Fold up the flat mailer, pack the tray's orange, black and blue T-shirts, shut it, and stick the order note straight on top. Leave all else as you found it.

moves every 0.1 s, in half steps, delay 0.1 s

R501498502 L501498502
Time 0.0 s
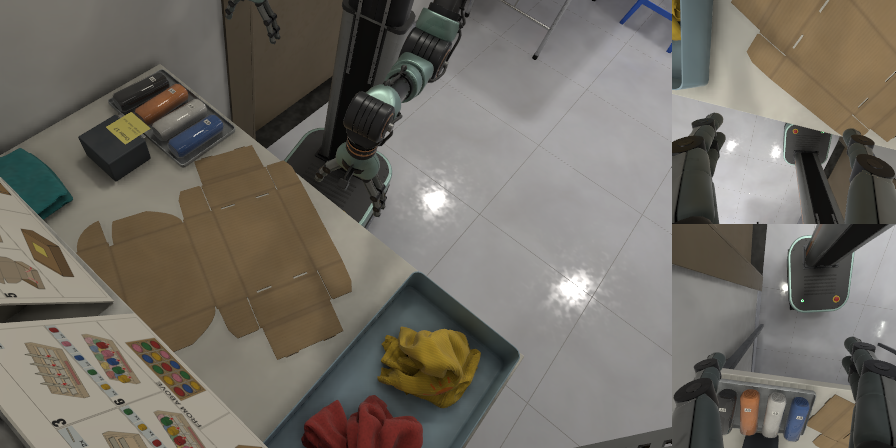C559 R469726539500600500588500453126t500425646i512574647m488574647e499671613 L534717402500600500412500547126t500575645i512426647m488426647e571678470

hold
hold
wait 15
R500500494498500501500t500501500i500499500m500499500 L500498500498506501500t500499500i500501500m500501500
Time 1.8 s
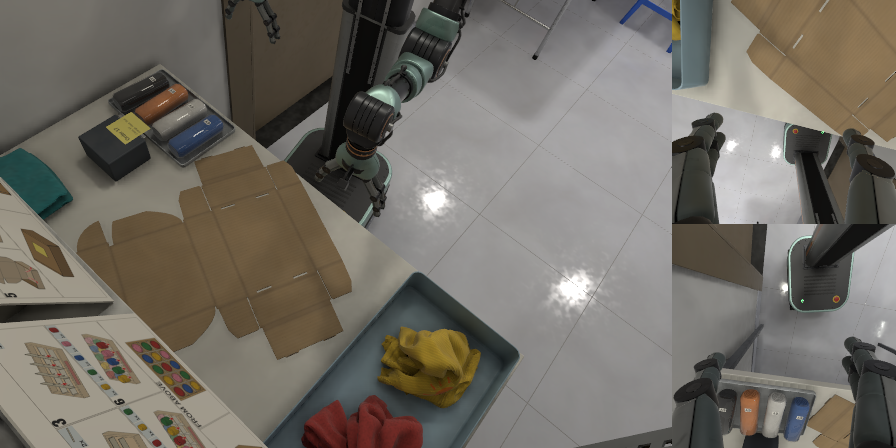C559 R469726539500600500588500453126t500425646i512574647m488574647e499671613 L534717402500600500412500547126t500575645i512426647m488426647e570678470

R485498455492500501500t500509500i500491500m500491500 L489500498492540501500t500491500i500509500m500509500
R471496413487498501500t500512500i500488500m500488500 L476502494485574501500t500488500i500512500m500512500
R460494387484498502500t500511500i500489500m500489500 L469504493481594501500t500489500i500511500m500511500
R459494383482498503500t500508499i500490499m500490499 L469504491482598503500t500492500i500511500m500511500
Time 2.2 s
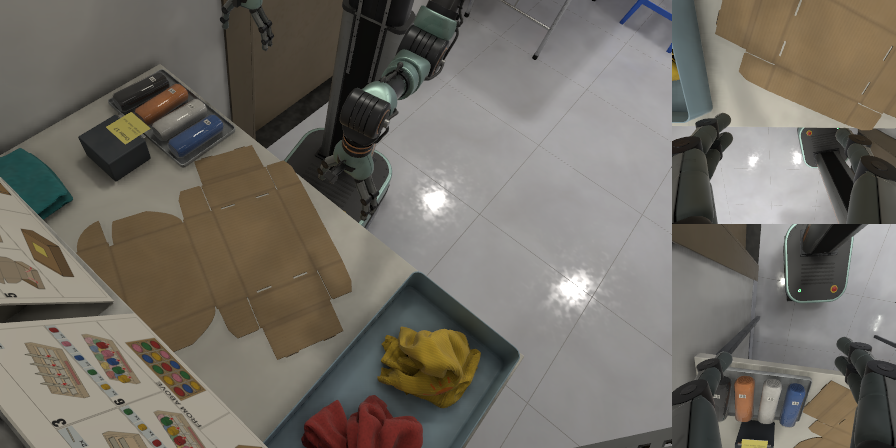C559 R464726523499600492589497454109t500436646i512562647m488562647e497680599 L530718401497600492441505581109t500564646i512438647m488437647e568679473

R461494388482498503500t500507500i500489500m500489500 L470504490482596503500t500493500i500511500m500511500
R460492387482498503500t500506500i500489500m500489500 L471504492480598503500t500494500i500511500m500511500
R462492390484498502500t500506500i500488500m500488500 L470504494480598503500t500494500i500511500m500511500
R462494390482498503500t500507500i500489496m500489496 L471502492481596501500t500494500i500511497m500511497
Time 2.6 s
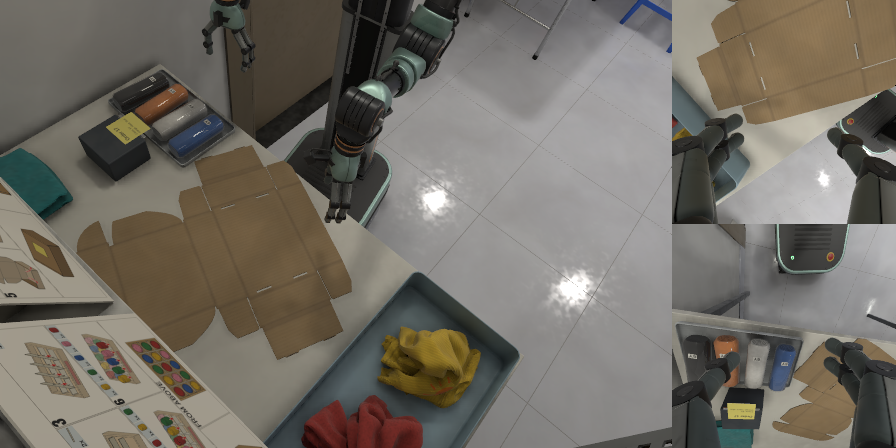C559 R455725499498598481589493456088t500444646i512549647m488549647e492688579 L523719398487598484507517598089t500556646i512450647m488450647e568680476

R461494388482500503500t500508500i500489492m500489492 L471504492478594498500t500493499i500511492m500511492
R460494387482500503500t500508500i500487485m500487485 L470504490473594496500t500492500i500512487m500512487
R461494388482498505500t500509496i500490487m500490487 L469504493469592491500t500491497i500511487m500511487
R461494388482498505500t500509493i500496493m500496493 L469502493463590487500t500491494i500504493m500504493
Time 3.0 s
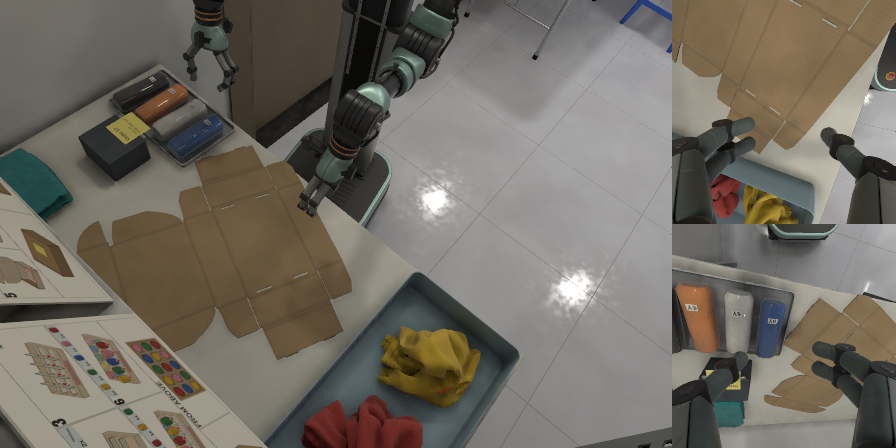C559 R447724474497595469590489458062t500454645i512533634m488533634e486690560 L516720396477595478567531567064t500547645i512466635m488466635e567680477

R462494390482498503500t500509490i500498497m500498497 L470504494460588485500t500491491i500503496m500503496
R462494390482498503500t500511487 L470504494460590485500t500490487
R461494388482498503500t500512494i500496498m500496498 L471504492460592485500t500490493
R461494388482498503500t500498501i500500499m500500499 L470504490460590485500t500489500i500507497m500507497
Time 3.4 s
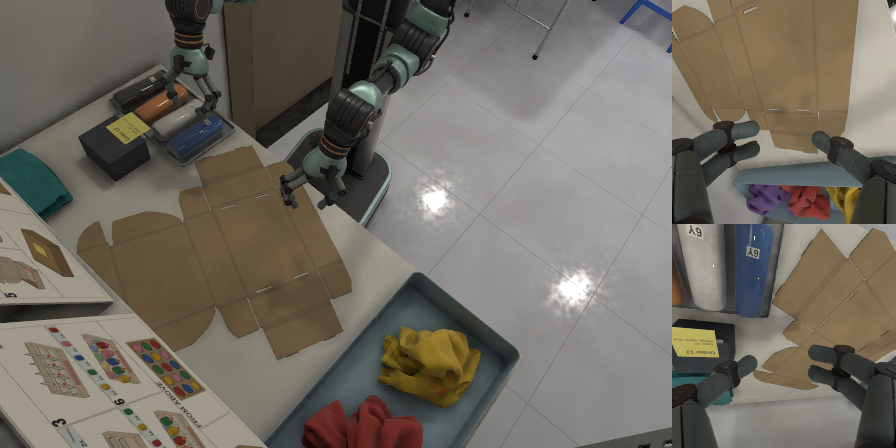C559 R439723450496590457591485461046t500468632i512530630m488530630e478687543 L509721393470590468595533502048t500534633i512469631m488469631e566681480

R461494388482500503500t500498499 L470504490461588487500t500502502i500500499m500500499
R465494398482500503500t500500496i500500501m500500501 L473504491463582488500t500501496i500499500m500499500
R477494436t500509497i500493498m500493498 L485500495476554492500t500497496i500503499m500503499
R492496479t500499500i500500501m500500501 L496498500t500500496i500498501m500498501
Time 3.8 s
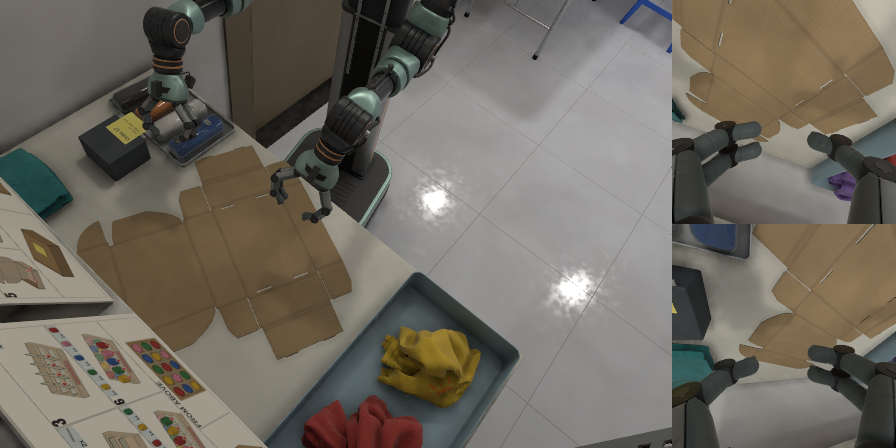C559 R432722429495585448591482463043t500469631i512529630m488529630e472682530 L504723391459585467582518446044t500531631i512471630m488471630e566681480

R501498504498500501500t500499499 L501496504497504499500
Ri500504501m500504501 Li500497501m500497501
hold
hold
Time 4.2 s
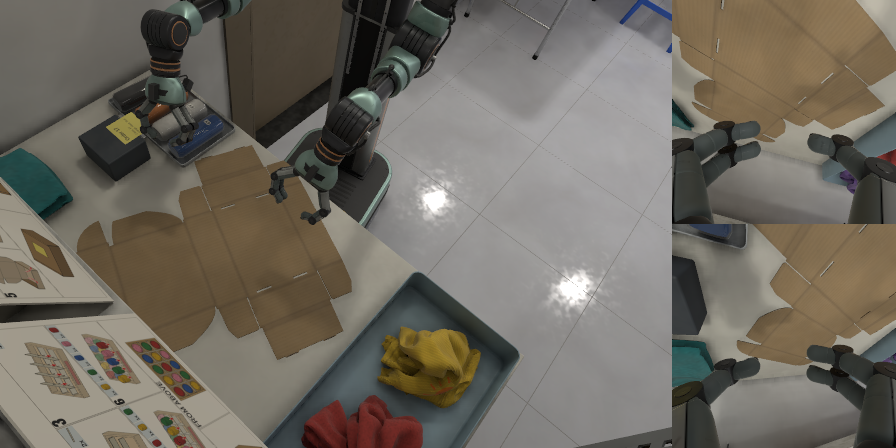C559 R432722429495585447591482463046t500468630i512530631m488530631e472682530 L504722391459585467582517445046t500532630i512469631m488469631e566681480

R500500500
B501502498
B504507494
B507515488
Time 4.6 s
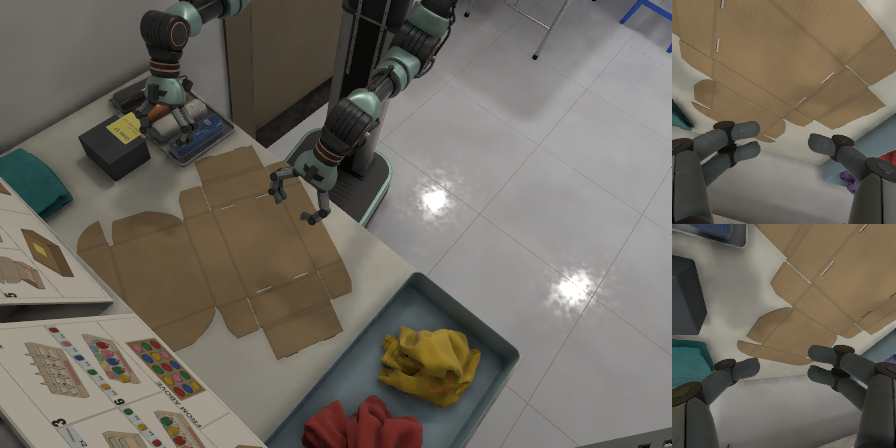C559 R431722429495585447591482462046t500468630i512531631m488531631e472682530 L503722391459585467581517444046t500532630i512469631m488469631e567681479

B512524480
B516532474
B520539468
B524546462
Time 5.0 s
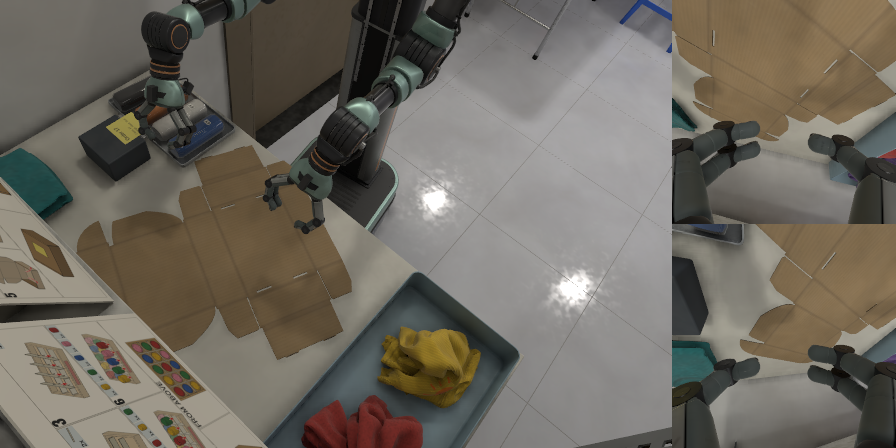C559 R431722426491585448588482456046t500468630i512531631m488531631e479682523 L499722383457585470577517439046t500532630i512469631m488469631e569681466

B526550458
B530556453
B531559450
B533562447
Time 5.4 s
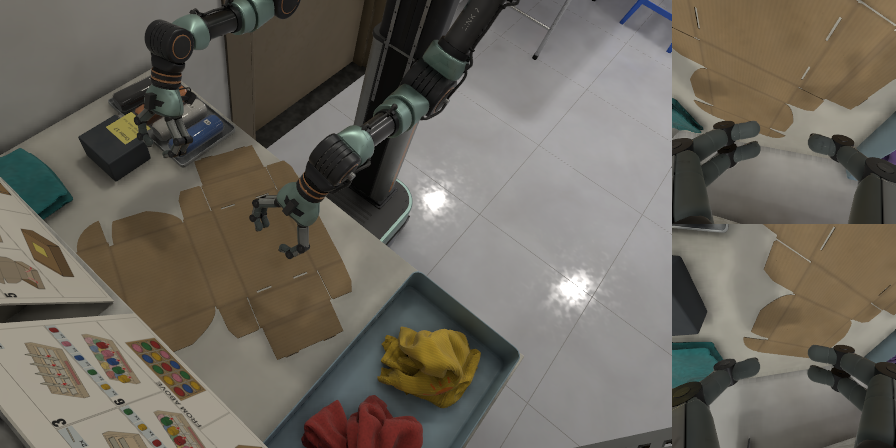C559 R430722421484585449581482445046t500468630i512531631m488531631e489682511 L492722369453585476568517429046t500532630i512469631m488469631e572681442

B534563446
B535564446
B534562448
B533562448
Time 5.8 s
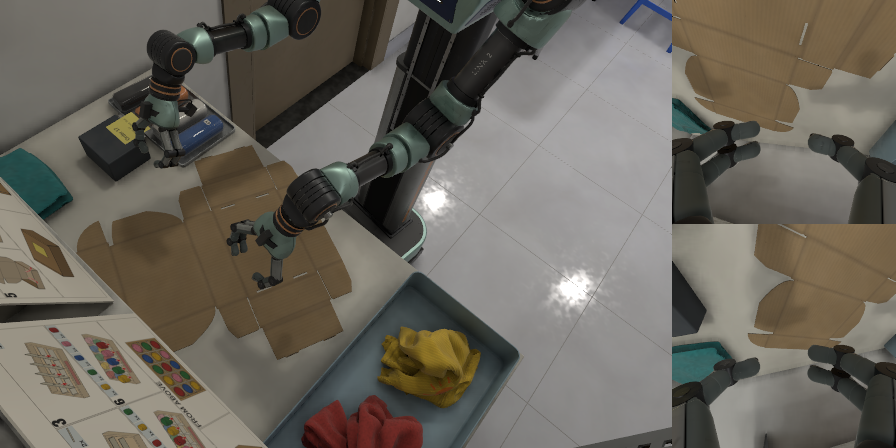C559 R427722414476585453572482433046t500468630i512531631m488531631e500682495 L480722353450585484556518419046t500532630i512469631m488469631e570681413

B531559450
B529556452
B527551456
B524545462
